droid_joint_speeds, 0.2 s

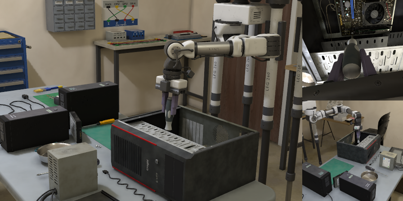R joints -68 98 90 102 84 85 140, 741 140 238, 7 -1 -100, -10 100 -1, 31. Torso joints 675. Base. Camera 1837 1256 731, -64 -71 -28, -75 67 1

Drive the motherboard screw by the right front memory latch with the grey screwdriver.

[-0.01, 0.09, 0.06, 0.00, -0.08, -0.06, -2.16, 0.80, 0.000, 0.000, 0.000, 0.00]
